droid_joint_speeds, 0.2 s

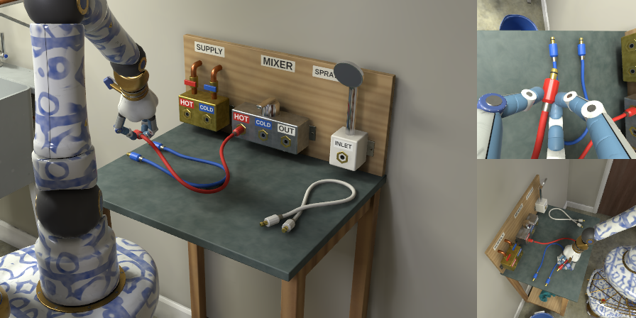R joints -44 5 -16 126 17 22 44, 446 240 123, 37 30 -88, 84 -52 18, 8, tips 0 -26 145, 5 2 147, -4 1 147. Torso joints 474. Base. Camera -477 -827 763, 68 57 -46, 64 -77 -1

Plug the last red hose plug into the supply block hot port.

[-0.38, 0.27, -0.25, -0.29, -0.66, -0.07, 1.44, 0.67, 0.000, 0.000, 0.000, 0.000, 0.000, 0.000, 0.000, 0.000, 0.000, 0.000, 0.000, 0.000, 0.00]
